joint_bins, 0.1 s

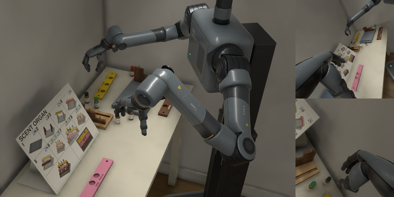R joints -11 52 -2 109 37 -49 23, 522 -437 211, 9 4 -100, 99 -8 9, 26, tips 17 26 124, 25 68 125, 6 68 125, -14 68 121. L joints 7 59 22 127 101 -99 -28, 431 303 455, 1 0 -100, -36 93 -1, 96, tips 17 13 122, 29 -106 123, 6 -107 125, -18 -107 121. Torso joints 858. Base. Camera 617 1311 1308, -18 -79 -59, -98 19 4

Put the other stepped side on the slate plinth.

139 135 119 123 151 134 101 69 128 128 128 128 128 128 128 128 128 128 128 128 128 128 128 128 128 128 128 255 128 128 128 128 128 128 128 128 128 128 128 128 128 128 128 128
